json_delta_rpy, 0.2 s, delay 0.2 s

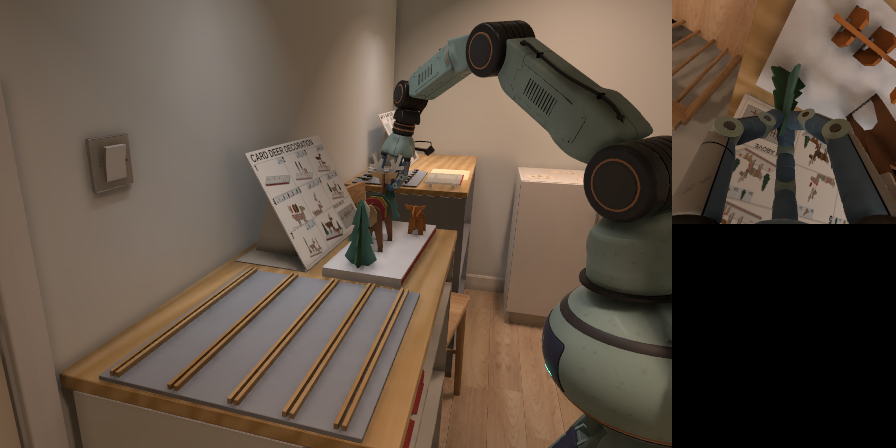R 457 -489 138, 19 -2 -98, 6 100 0, 0, tips 0 -8 145, 5 5 145, -5 5 144. Base. Camera 205 824 422, 29 -91 -29, -95 -30 0

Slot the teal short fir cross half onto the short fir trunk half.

{"arm": {"grip": 0.04, "thumb": {"thumb_x": 0.0, "thumb_y": -22.1, "thumb_z": 18.2}, "index": {"index_x": 21.9, "index_y": 15.1, "index_z": 27.0}, "middle": {"middle_x": -21.0, "middle_y": 14.6, "middle_z": 25.2}}}
